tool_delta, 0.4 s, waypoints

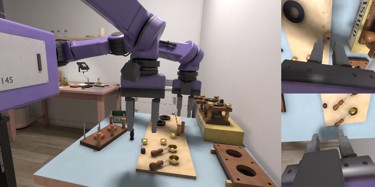R 7 147 343, 0 100 0, 100 0 -9, 45. L 164 179 540, -1 100 0, 95 1 -30, 25. Base. Camera 263, 0 20 98, 100 -2 0

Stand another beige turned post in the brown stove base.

R500500500 L499501541500500500500
